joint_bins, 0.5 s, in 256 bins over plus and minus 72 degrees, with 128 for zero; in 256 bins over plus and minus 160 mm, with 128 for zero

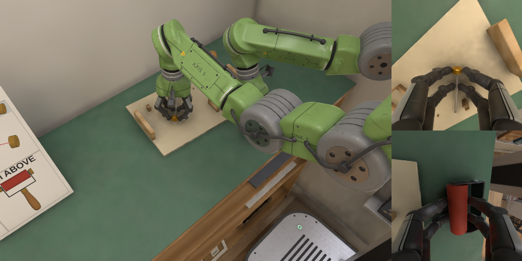R joints -30 4 59 27 64 -139 -94, 408 40 25, -37 -1 -93, -93 3 37, 31, tips 18 -21 145, 18 26 147, -18 26 147, -18 -21 145. L joints -1 17 31 50 42 -123 -92, 587 195 23, -1 1 -100, 71 70 0, 18, tips 18 18 147, 18 -17 147, -18 -10 147, -18 10 147. Torso joints 805. Base. Camera 118 552 712, 44 -41 -80, -67 -74 1

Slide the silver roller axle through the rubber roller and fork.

128 128 128 128 128 128 128 32 128 128 128 128 128 128 128 128 128 128 128 128 128 128 128 128 128 128 128 0 128 116 124 128 144 120 128 142 120 128 114 120 128 128 128 128
